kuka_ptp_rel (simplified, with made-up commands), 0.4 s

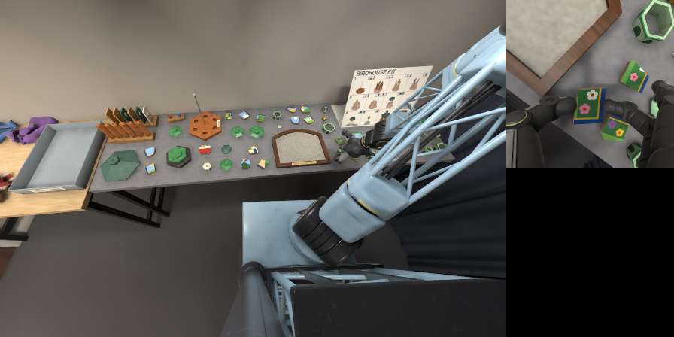R joints 48 29 6 135 64 14 -61, 473 -287 39, 31 8 -95, 69 -71 17, 37, tips 0 -31 158, 30 104 172, 0 29 160, -30 103 172. Torso joints 471. Base. Head -2 63. Camera 3 201 802, 45 -1 -89, -3 -100 0

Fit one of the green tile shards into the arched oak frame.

PTP_REL {A1 -2.02, A2 -1.48, A3 -2.40, A4 -0.33, A5 -4.25, A6 2.61, A7 2.26}
GRIP(22.0)
SET_index({index_x 0.0, index_y -1.1, index_z 0.5})
SET_ring({ring_x 0.0, ring_y -1.2, ring_z 0.8})
